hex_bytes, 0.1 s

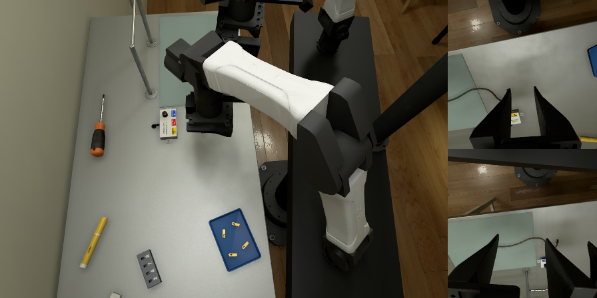R 84 552 501, -3 100 -3, -13 -4 -99, 75. L 19 618 311, -1 100 -2, -1 -2 -100, 37. Camera 1546, 1 93 38, 100 -1 0

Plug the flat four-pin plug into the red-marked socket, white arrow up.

8008008008008008000007497748CB8118037C1817
